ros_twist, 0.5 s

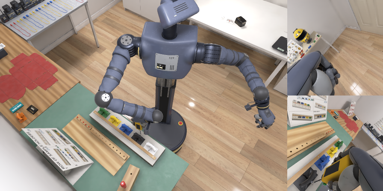R 354 -134 229, -2 -6 -100, -23 -97 7, 36, tips 10 17 124, 20 67 125, 4 68 126, -13 67 122, -28 87 110. L 302 565 344, 0 0 -100, -75 -67 0, 0, tips 21 -44 80, 18 -47 124, 6 -44 74, -10 -40 66, -22 -38 60. Base. Camera 897 37 1444, -53 -12 -84, -17 98 -3

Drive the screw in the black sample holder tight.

right_twist: {linear: {x: 0.014, y: -0.006, z: -0.029}, angular: {x: -0.03, y: 0.02, z: -0.01}}
right_gripper: {position: 0.020}
right_thumb: {thumb_x: 0.000, thumb_y: 0.000, thumb_z: 0.000}
right_index: {index_x: 0.000, index_y: 0.000, index_z: 0.000}
right_middle: {middle_x: 0.000, middle_y: 0.000, middle_z: 0.000}
right_ring: {ring_x: 0.000, ring_y: 0.000, ring_z: 0.000}
right_little: {little_x: 0.000, little_y: 0.000, little_z: 0.000}
left_twist: {linear: {x: 0.000, y: 0.000, z: 0.000}, angular: {x: 0.00, y: 0.00, z: 0.00}}
left_gripper: {position: 0.000}
left_thumb: {thumb_x: 0.000, thumb_y: 0.000, thumb_z: 0.000}
left_index: {index_x: 0.000, index_y: 0.000, index_z: 0.000}
left_middle: {middle_x: 0.000, middle_y: 0.000, middle_z: 0.000}
left_ring: {ring_x: 0.000, ring_y: 0.000, ring_z: 0.000}
left_little: {little_x: 0.000, little_y: 0.000, little_z: 0.000}
cmd_vel: {linear: {x: 0.000, y: 0.000}, angular: {z: 0.000}}
